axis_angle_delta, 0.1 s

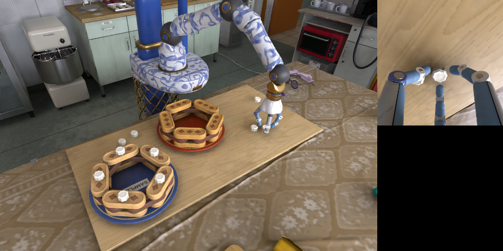R 611 126 31, 0 -1 -100, 98 18 0, 44, tips 0 -30 147, 26 15 146, -26 15 146. Base. Camera 1100 -638 706, -64 45 -62, 58 81 -1

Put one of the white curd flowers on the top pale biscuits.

position: 0.0 0.0 -0.3; rotation: 0.28 -0.96 0.03 0.1; gripper: 4.4; index: 0.0 0.0 0.0; middle: 0.0 0.0 0.0
base: 0.0 0.0 0.0
